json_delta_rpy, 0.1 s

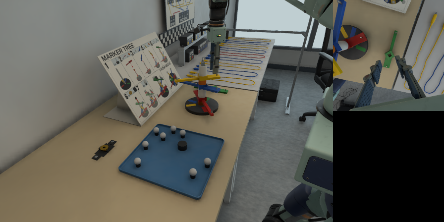R 540 -391 124, 0 0 -100, 65 -76 0, 44. Base. Camera 97 516 491, 54 -66 -51, -79 -61 -5

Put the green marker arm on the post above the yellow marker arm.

{"arm": {"position": {"x": -1.2, "y": -1.9, "z": -14.0}, "rotation": {"roll": -0.1, "pitch": -0.1, "yaw": 4.5}}}
